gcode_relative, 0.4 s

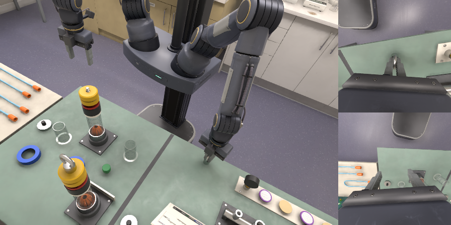R 443 -128 242, -1 0 -100, -29 96 0, 74. L 345 466 46, 0 0 -100, 8 100 0, 9. Camera 824 531 762, -58 -34 -74, -61 78 12

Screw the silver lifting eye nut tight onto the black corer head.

T1 G91 G1 X-0.3 Y-0.2 Z0.1
T2 G91 G1 X9.5 Y-17.9 Z74.9 A-0.1 B0.0 C1.3 S0.0
